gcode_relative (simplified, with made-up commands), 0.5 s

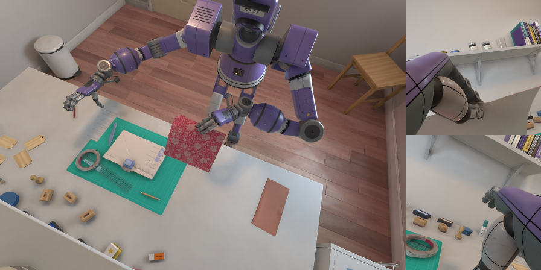R 479 -607 135, 69 9 -72, 72 -20 67, 96, tips 15 -36 106, 21 129 107, 4 130 108, -12 131 104. L 424 -71 233, 58 -65 -48, -58 9 -81, 0, tips 15 -38 125, 21 -49 125, 4 -48 126, -13 -47 122. Camera 837 41 944, -47 -11 -88, -33 94 7

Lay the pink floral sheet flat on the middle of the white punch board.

T1 G91 G1 X0.1 Y0.1 Z0.0
T2 G91 G1 X24.1 Y-110.8 Z2.9 A0.1 B-0.4 C-5.9 S0.0
